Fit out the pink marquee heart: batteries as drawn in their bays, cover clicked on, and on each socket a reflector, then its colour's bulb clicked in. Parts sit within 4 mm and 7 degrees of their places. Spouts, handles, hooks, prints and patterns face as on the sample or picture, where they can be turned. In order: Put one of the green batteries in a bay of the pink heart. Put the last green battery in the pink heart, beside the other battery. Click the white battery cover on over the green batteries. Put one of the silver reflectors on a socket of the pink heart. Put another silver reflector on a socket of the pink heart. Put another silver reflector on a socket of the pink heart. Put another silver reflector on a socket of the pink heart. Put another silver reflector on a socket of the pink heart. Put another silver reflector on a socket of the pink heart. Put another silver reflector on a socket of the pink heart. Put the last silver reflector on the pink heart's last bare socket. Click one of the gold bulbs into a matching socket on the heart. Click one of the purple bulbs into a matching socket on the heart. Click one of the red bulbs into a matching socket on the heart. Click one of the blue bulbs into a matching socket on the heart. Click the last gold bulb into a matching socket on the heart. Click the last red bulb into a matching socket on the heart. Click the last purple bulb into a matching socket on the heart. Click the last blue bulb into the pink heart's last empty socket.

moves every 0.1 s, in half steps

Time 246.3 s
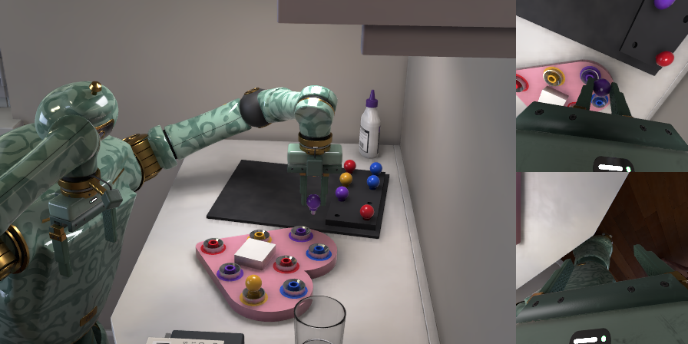C526 R427664503499600500454500411110e386633448 L527677571500600500600500492029e500646636

L411500422500500500500
L411500422
L413500421
L413500421
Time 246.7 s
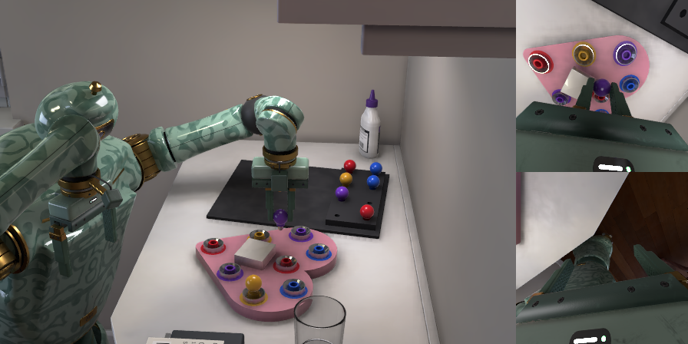C526 R427664503499600500454500411110e386632448 L508677554500600501600500492029e501646625

L413500421
L411500422
L414500422
L420506428
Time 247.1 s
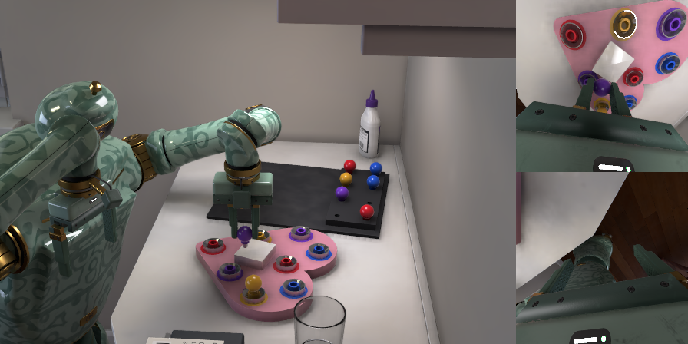C526 R427664503499600500454500411110e386632448 L492677540500600501600500492029e500646609

L444520450
L472532475
L490524492
hold
